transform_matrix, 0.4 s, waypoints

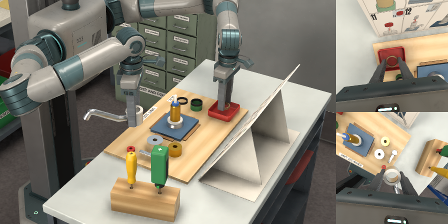R 537 -312 180, 2 1 -100, 39 -92 0, 53. L 662 90 53, -1 0 -100, 1 -100 0, 43. Camera 1344 -1508 1150, -42 72 -55, 86 51 1
right matrix: 0.919 0.394 0.019 0.537 0.394 -0.919 0.008 -0.312 0.020 0.000 -1.000 0.180; gripper: 0.053
left matrix: 1.000 0.012 -0.005 0.662 0.012 -1.000 0.001 0.090 -0.005 -0.001 -1.000 0.053; gripper: 0.043

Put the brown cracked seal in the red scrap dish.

right matrix: 0.919 0.394 0.015 0.536 0.394 -0.919 0.003 -0.312 0.015 0.003 -1.000 0.180; gripper: 0.043
left matrix: 1.000 0.012 0.002 0.662 0.012 -1.000 0.001 0.091 0.002 -0.001 -1.000 0.030; gripper: 0.058
